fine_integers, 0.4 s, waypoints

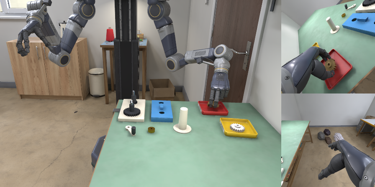R 498 -276 280, 27 49 -83, 92 -39 7, 96, tips 15 -12 123, 21 106 124, 4 106 125, -13 107 122, -28 104 102. L 429 476 38, 0 -1 -100, -97 22 0, 41, tips 15 -17 125, 24 -73 126, 6 -73 125, -10 -43 56, -22 -42 51. Base. Camera 1362 220 459, -92 -8 -38, -9 100 1
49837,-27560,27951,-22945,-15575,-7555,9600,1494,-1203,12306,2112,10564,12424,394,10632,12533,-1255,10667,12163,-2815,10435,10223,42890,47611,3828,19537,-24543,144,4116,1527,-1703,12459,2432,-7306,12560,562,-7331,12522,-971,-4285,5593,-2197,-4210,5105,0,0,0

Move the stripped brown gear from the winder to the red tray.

49864,-27622,27923,-22942,-15578,-7569,9600,1492,-1200,12307,2112,10562,12425,393,10631,12533,-1256,10666,12164,-2816,10434,10224,42894,47589,1812,19523,-24575,124,4495,1531,-1428,12476,2415,-7523,12562,565,-7550,12546,-1021,-4239,5602,-2149,-4173,5112,-10,-14,-7
